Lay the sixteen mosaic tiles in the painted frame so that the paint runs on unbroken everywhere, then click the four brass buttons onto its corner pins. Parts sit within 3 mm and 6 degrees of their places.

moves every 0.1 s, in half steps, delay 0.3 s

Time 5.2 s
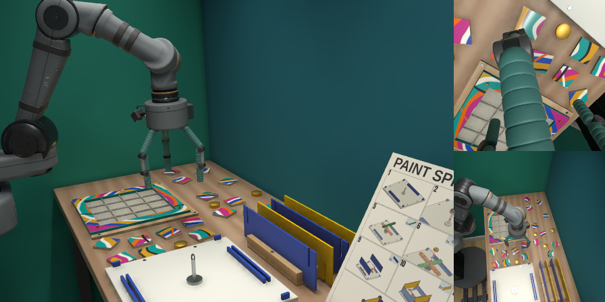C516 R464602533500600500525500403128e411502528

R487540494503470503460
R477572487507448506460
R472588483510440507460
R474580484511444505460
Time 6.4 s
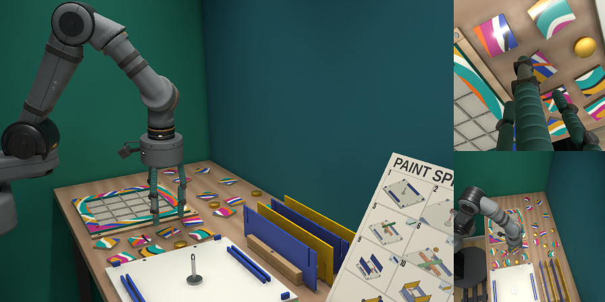C516 R458621530494600506567509426068e421506524

R500526500
R500524500
R500520500
R500514500
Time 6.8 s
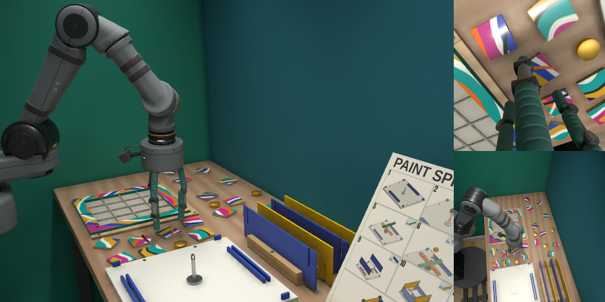C516 R458626530494600506567509426068e424508524

R500510500
hold
hold
R500500500500500500487
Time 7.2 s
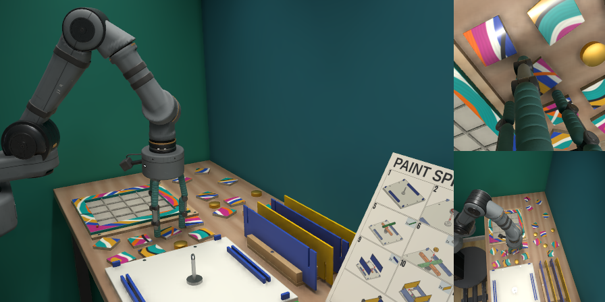C516 R458629530493600506567509426068e426509524

hold
hold
hold
hold
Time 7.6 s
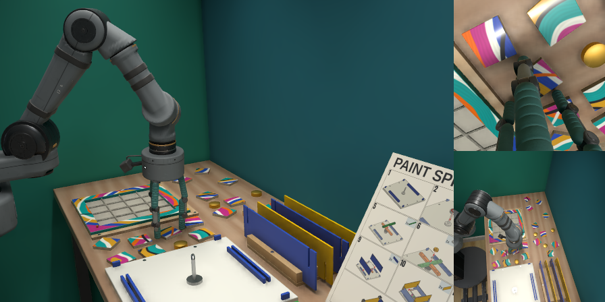C516 R458630530494600506567509426067e426509524

hold
R500492500
R499486502500498500500
R496478507500494500500
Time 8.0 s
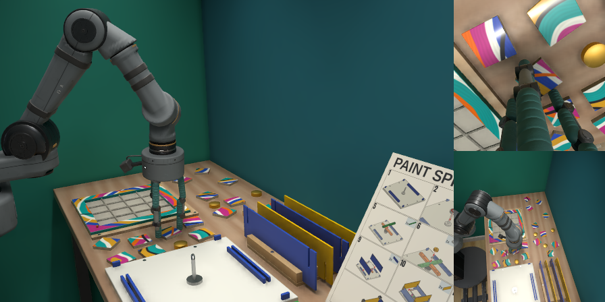C516 R458630530493600506567509426057e427509524

R491474516500490500500
R484466539500474500500
R472462565500456500500
R465464590500440500500
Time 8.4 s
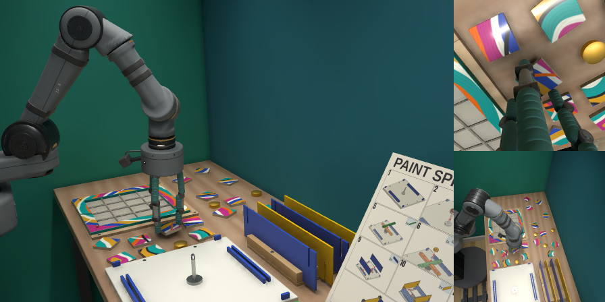C516 R457626531493600506570509429057e423507525

R459472603499430502500
R459486605499428502500
R459500605502428501500
R460508605502426501500
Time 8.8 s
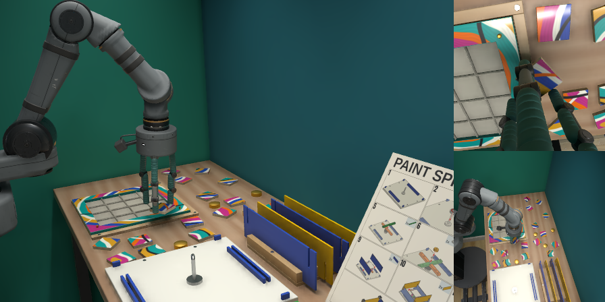C516 R450618549492600502593509464057e414504535

R461512603502428501500
R468516593502438501500
R476518574502448501500
R484520545502466501500
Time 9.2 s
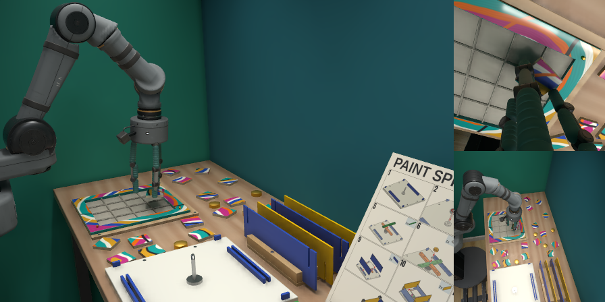C516 R442619570491600498599509513057e412505546

R493520523502484501500
R498512508
R499504502
hold
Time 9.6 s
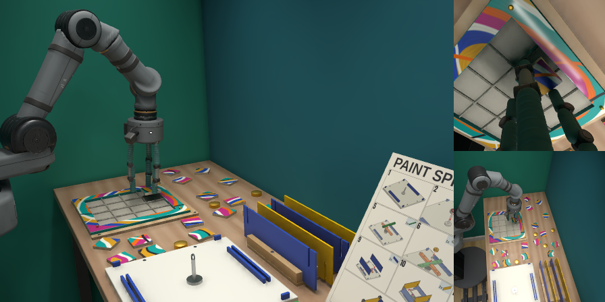C516 R437623584491600495589510545057e411510559

R501500498500500500500
hold
hold
R502506501
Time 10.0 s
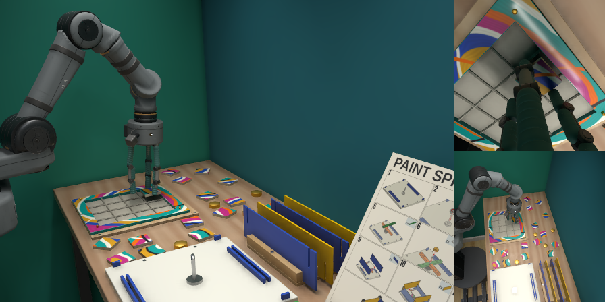C516 R437624584491600495588510546057e411510559

R504514501501500498500
R506516502
R501512502
R499508502
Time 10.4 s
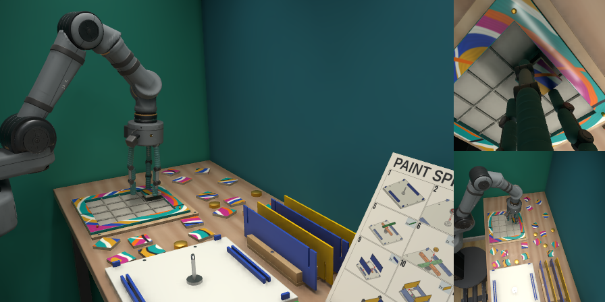C516 R438625584492600495588510546057e412510559

R500506500
R500504500
R500502500500500500511
hold
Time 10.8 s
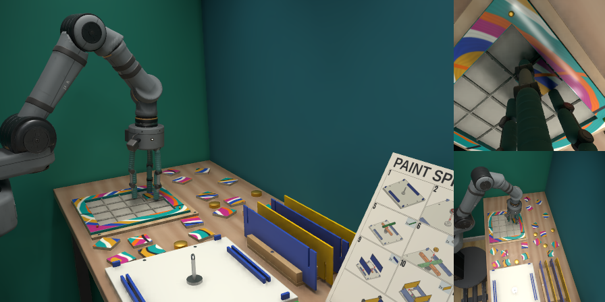C516 R438628584492600495588509546057e413512560

hold
hold
hold
hold
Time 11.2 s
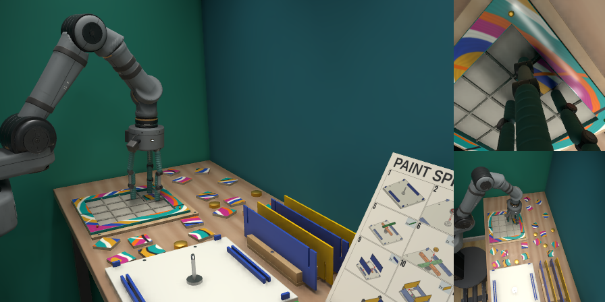C516 R438628584492600495588509546068e413512561

R500494500
R501486498
R504478495500504500500
R507474490500512500500
R517470478502530499500
R528468462504546499500
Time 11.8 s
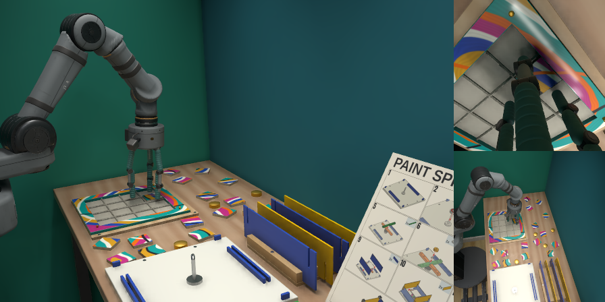C516 R438626584492600495589509545068e412511559

R540476449506560502500
R549488441505570504500
R554496439505576506500
R556500439505576506500
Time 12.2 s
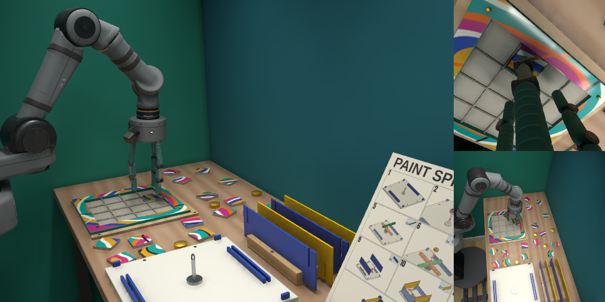C516 R442620579492600499596508526068e412508553

R556502437505574506500
R558504438506574508500
R561508437505574510500
R559510436505572512500
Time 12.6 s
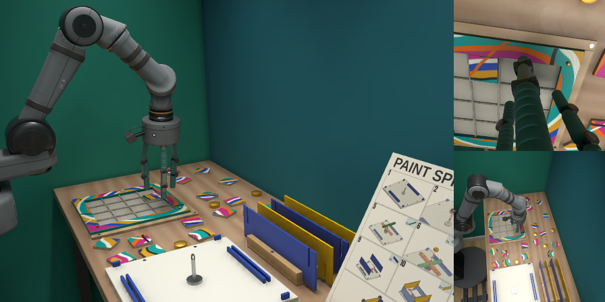C516 R454618565491599509593512465068e420508539

R552514445505564512500
R543516454503552509500
R528516469501532504500
R513514485501516502500
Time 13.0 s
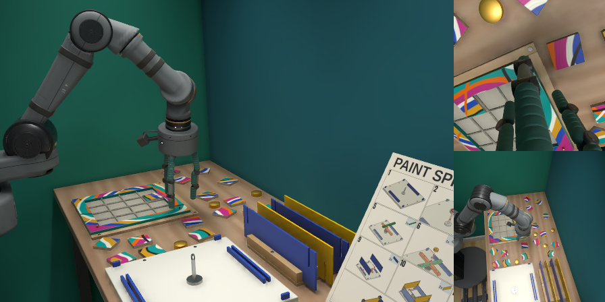C516 R467620551490598518559521422068e430512529

R506508495500506500500
R502504499
hold
R500500500500500500500
